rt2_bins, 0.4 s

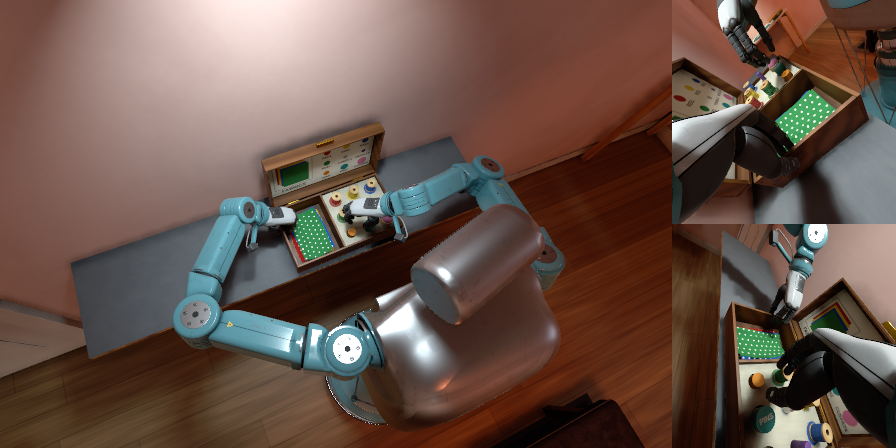R 394 34 135, 0 0 -100, 68 74 0, 32, tips 15 23 124, 21 70 125, 4 70 126. L 477 234 67, 1 0 -100, -2 100 0, 12, tips 15 -33 124, 21 -59 126, 4 -60 126. Base. Camera 69 347 1136, 32 -23 -92, -40 -91 9

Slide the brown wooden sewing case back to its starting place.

0 128 128 128 128 128 128 170 128 128 128 128 128 128 128 128 128 128 128 128 128 128 128 255 128 125 127 128 132 128 128 133 127 128 128 128
